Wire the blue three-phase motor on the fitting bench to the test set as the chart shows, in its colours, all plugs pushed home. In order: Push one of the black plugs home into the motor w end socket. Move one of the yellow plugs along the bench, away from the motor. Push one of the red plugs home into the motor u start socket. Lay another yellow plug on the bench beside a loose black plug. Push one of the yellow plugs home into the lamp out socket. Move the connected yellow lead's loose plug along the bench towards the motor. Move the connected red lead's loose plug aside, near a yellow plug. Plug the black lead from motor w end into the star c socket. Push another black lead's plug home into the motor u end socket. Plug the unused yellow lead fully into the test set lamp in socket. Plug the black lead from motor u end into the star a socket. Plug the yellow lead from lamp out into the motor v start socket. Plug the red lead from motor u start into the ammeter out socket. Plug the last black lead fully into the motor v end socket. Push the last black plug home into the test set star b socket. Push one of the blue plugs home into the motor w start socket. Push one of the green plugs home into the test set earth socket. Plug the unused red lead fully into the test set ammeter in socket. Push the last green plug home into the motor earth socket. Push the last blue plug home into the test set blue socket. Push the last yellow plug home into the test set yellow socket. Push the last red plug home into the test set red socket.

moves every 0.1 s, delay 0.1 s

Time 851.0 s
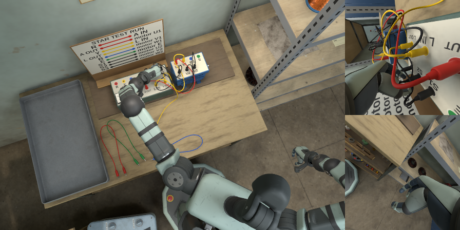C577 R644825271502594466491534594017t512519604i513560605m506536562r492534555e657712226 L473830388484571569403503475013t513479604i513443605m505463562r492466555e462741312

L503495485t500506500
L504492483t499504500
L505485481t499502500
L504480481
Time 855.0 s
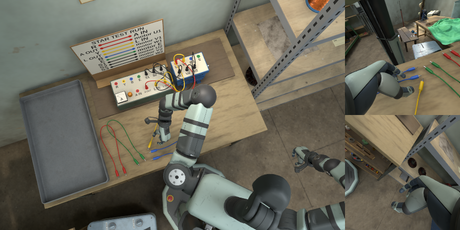C577 R644825271502594466491534594017t512519604i513560605m506536562r492534555e657712225 L478839296447583486451483585017t513481605i512440606m505464562r492466556e529738320

L501524482488510507500
L501524486489509506500
L501521490491507505500
L500517494494505503500
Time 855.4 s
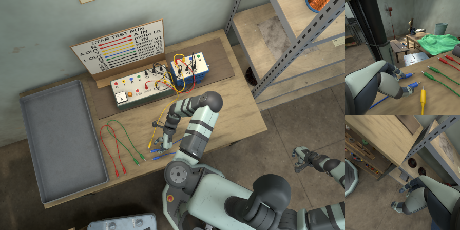C577 R644825271502594466491534594017t512519604i513560605m506536562r492534555e657712225 L479849288436574480465495594017t513481605i512440606m505464562r492466556e537755319

L500512497497503501500
L499505499499501501500
hold
hold
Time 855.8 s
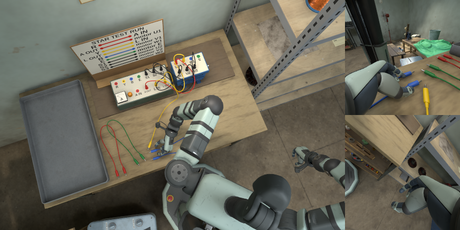C577 R644825271502594466491534594017t512519604i513560605m506536562r492534555e657712225 L479854286432570479470500595017t513481605i512440606m505464562r492466556e538762318

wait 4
L498500500
hold
hold
L499500499
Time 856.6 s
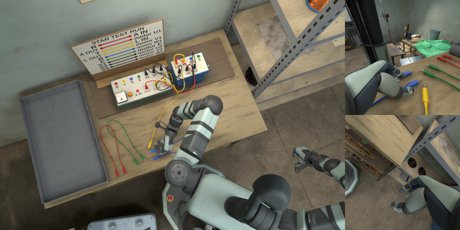C577 R644825271502594466491534594017t512519604i513560605m506536562r492534555e657712225 L478854287432570479470500595017t513481605i512440606m505464562r492466556e538762318

hold
L499500499t500497500i500503500
L496503498500499500500t500495499i501505499r500500499
L493505497500498500500t500498500i500503500
L493508497500498500500i500501500
L495509498
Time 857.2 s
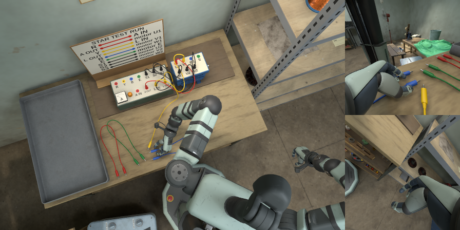C577 R644825271502594466491534594017t512519604i513560605m506536562r492534555e657712225 L477855286433570478469500595012t513478604i513444605m505464562r492466555e536764319

L497509498500499500500
L498507498
L499504499
L499502500501500499500
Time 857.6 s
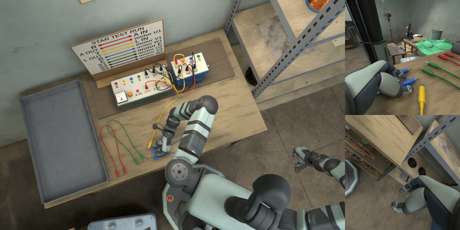C577 R644825271502594466491534594017t512519604i513560605m506536562r492534555e657712225 L475859285433570476467500594013t514479605i513443605m505464562r492466555e534767320

Lt497499500
hold
Lt497497500i499502500
Lt498494500i500505500
Lt498493500
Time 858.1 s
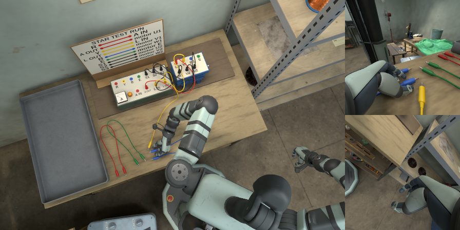C577 R644825271502594466491534594017t512519604i513560605m506536562r492534555e657712225 L475859285433570477467500594013t514478605i513443606m505464562r492466555e534767320

L499503500t498493499i500507499
Lt498493499i500507499
Lt498493499
Li500506500
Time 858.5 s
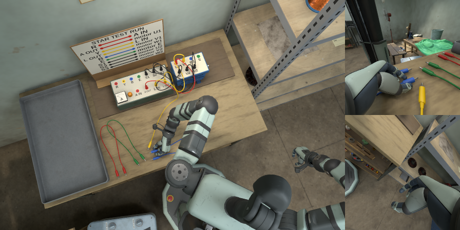C577 R644825271502594466491534594017t512519604i513560605m506536562r492534555e657712225 L475859285433570476467500594004t514472605i513448606m505464562r492466555e534767320

Lt498496498i500505498
Lt500489495i502512495m500500498r500500498
Lt501482492i503519491m500500497
Lt501480492r500500497
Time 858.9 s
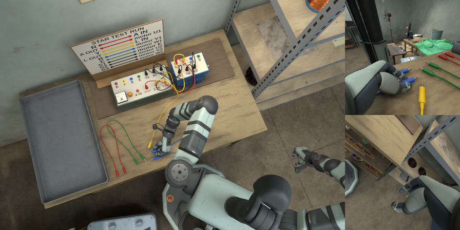C577 R644825271502594466491534594017t512519604i513560605m506536562r492534555e657712225 L475859285433570476467500594002t514471604i513450605m505463562r492466555e533767320

Lm500500497
Lr500500498
Lm500500497r500500498
hold
Lm500500497r500500498
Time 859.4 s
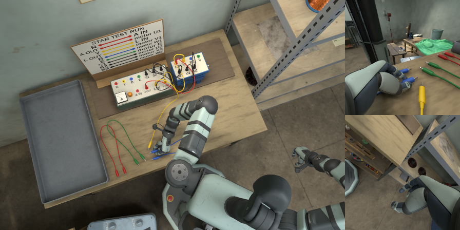C577 R644825271502594466491534594017t512519604i513560605m506536562r492534555e657712225 L475859285433570476467500594000t515470604i514450605m505463557r492466551e533767320

hold
L499500500m500500498r500499498
L500490498502499499500
L500477497503498499500m500499498
L500462495507494498500t500487496i502512496r500499499
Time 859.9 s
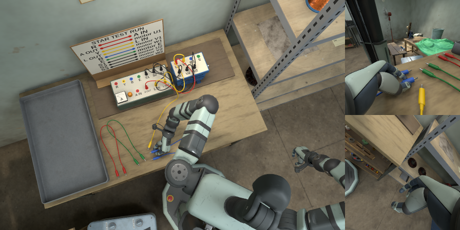C577 R644825271502594466491534594017t512519604i513560605m506536562r492534555e657712225 L476856285434571477466499594000t514470604i513450605m505463554r492465548e534765320

L501450494511491496500t500492498i501507498
L503444496513489495500r500499499
L504444500513489496500i501509497r500499499
L506447505513489496500t500491497
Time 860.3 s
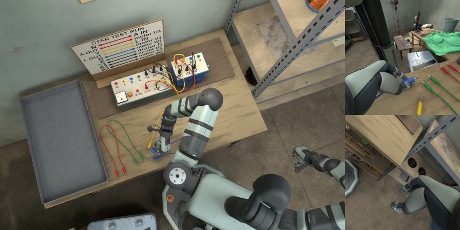C577 R644825271502594466491534594017t512519604i513560605m506536562r492534555e657712225 L477835284441579481453486587002t514470605i513450605m505462553r492464547e534743319

L508449511513489496500t501489496i502511496
L510452519513488496500t501487495i502513495
L511455525513488496500t501485494i502515494e494451467
L513459531513489495500t502484493i503517493e493458467
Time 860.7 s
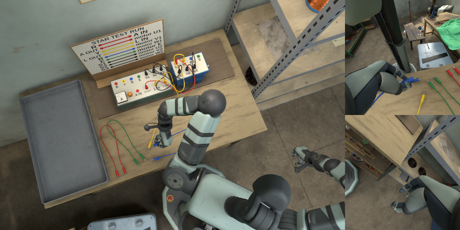C577 R644825271502594466491534594017t512519604i513560605m506536562r492534555e657712225 L482813290449585488437473573001t514470604i513450605m505462553r492464547e531715308

L514464535512489496500t502482492i504519492
L515468539512489496500
L516471542513489495500
L516475542513489495500t501483493
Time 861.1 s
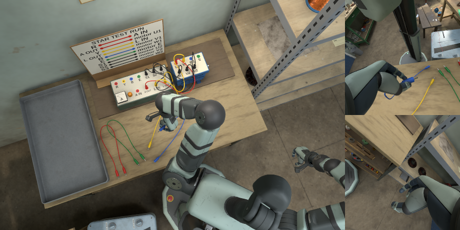C577 R644825271502594466491534594017t512519604i513560605m506536562r492534555e657712226 L489798307456590498425465555000t514469604i513450605m505462553r492464547e527698294

L516476543514489495500
L517478545514489495500
L517481545514489495500
L517483547514489495500t501485494i503517493
